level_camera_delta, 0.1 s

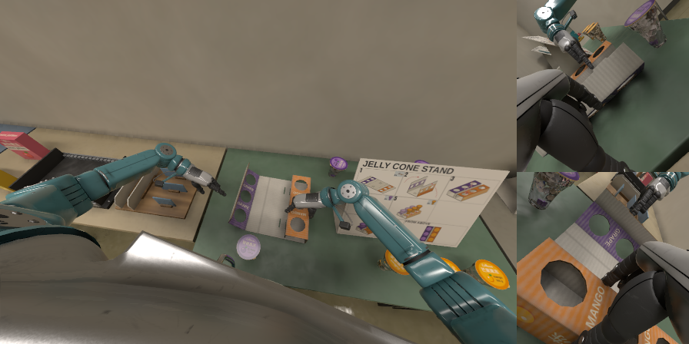R 148 614 265, -10 100 2, -96 -10 26, 53, tips 14 -3 125, 16 87 128, 6 45 63. L -182 602 344, 25 97 -7, -93 26 25, 60, tips 16 4 125, 15 -98 126, 6 -43 75. Base. Head 19 53. Camera 666, 0 80 60, 100 0 0

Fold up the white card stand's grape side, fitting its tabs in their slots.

R500506500500500499486t501515501i500489500m500500500 L500500500500500500499t500500500i500500500m500500500 B500500500
